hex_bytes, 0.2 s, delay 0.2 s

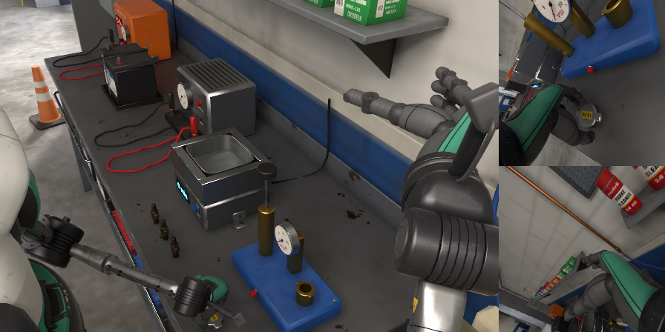R 162 216 461, -40 -6 92, 92 1 40, 96, tips 15 -12 123, 21 106 124, 4 106 125, -13 107 122, -28 104 102. L -96 902 707, -17 98 11, -40 3 -92, 63, tips 15 -8 125, 23 -86 126, 7 -86 125, -10 -40 66, -21 -39 59. Camera 1814, 0 57 82, 100 1 0

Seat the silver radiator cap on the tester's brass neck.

8007FF7FF80080080000080080080080080080080080080080080080080080080080480483E8077ED80B5A47FE7EE80080181080080182D7F8800800800800800800
